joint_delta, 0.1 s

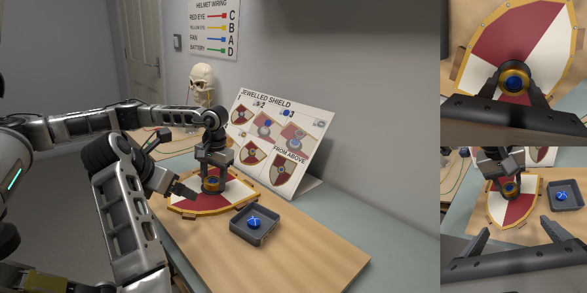R joints 67 26 -49 132 -127 101 48, 405 -24 135, 58 40 -72, 57 -82 0, 108. L joints 92 14 -83 62 -91 98 -99, 547 74 54, 0 0 -100, -54 84 0, 57. Torso joints 238. Base. Camera 315 -498 471, 36 83 -43, 92 -39 3

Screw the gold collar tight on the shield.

L500498499499501500436490 B500500500
